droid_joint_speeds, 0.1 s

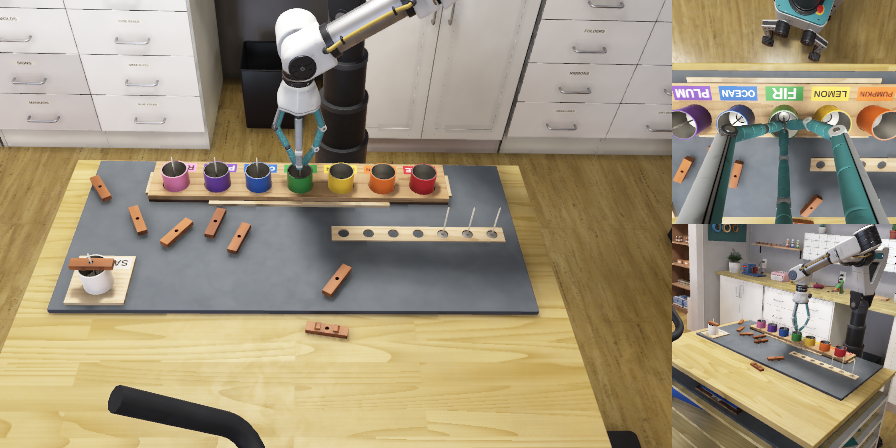R joints 107 32 109 128 -85 -59 -145, 30 -516 952, 0 0 -100, 97 -24 0, 4, tips 0 -8 200, 9 5 200, -6 3 199. Torso joints 458. Base. Camera 334 -1473 1818, -15 67 -72, 97 26 3

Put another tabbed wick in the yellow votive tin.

[0.00, 0.00, 0.00, 0.00, 0.00, 0.00, 0.00, 0.91, 0.000, -0.028, 0.000, 0.021, 0.014, 0.000, -0.031, 0.019, 0.000, 0.000, 0.000, 0.000, 0.00]
